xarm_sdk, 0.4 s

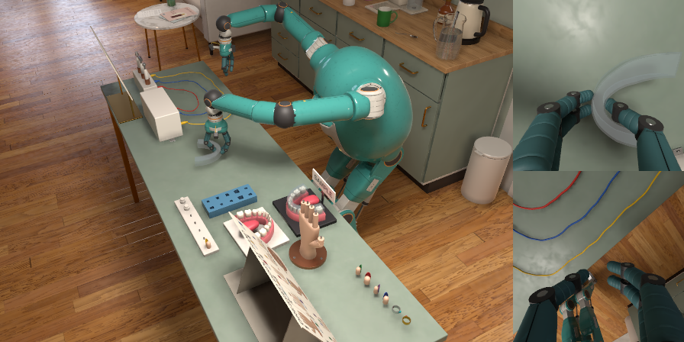R 403 -516 950, 0 -1 -100, -56 -83 0, 25, tips 0 -22 146, 12 20 147, -12 20 147. L 603 -14 879, 1 0 -100, 94 -33 1, 14, tips 0 16 145, 12 -15 147, -12 -15 147. Base. Camera 945 1535 2039, -24 -74 -63, -94 34 -4
right.set_servo_cartesian([402.7, -516.1, 950.3, 179.9, -0.4, -34.3])
right.set_gripper_position(170)
right.move_thumb(0.0, -22.0, 146.0)
right.move_index(11.5, 20.1, 146.9)
right.move_middle(-11.5, 20.3, 146.6)
left.set_servo_cartesian([602.8, -14.1, 879.0, 179.4, -0.1, 70.8])
left.set_gripper_position(96)
left.move_thumb(0.0, 16.2, 145.4)
left.move_index(11.5, -15.0, 147.1)
left.move_middle(-11.5, -15.3, 146.5)
base.move(0.0, 0.0, 0.0)

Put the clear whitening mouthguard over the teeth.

right.set_servo_cartesian([402.7, -515.9, 950.6, 179.9, -0.4, -34.3])
right.set_gripper_position(172)
right.move_thumb(0.0, -21.6, 146.0)
right.move_index(11.5, 19.5, 146.7)
right.move_middle(-11.5, 21.0, 146.5)
left.set_servo_cartesian([594.1, 61.9, 930.2, 179.4, 0.2, 76.0])
left.set_gripper_position(2)
left.move_thumb(0.0, 11.0, 143.5)
left.move_index(11.5, -10.1, 145.7)
left.move_middle(-11.5, -11.4, 145.5)
base.move(0.1, 0.2, 0.0)
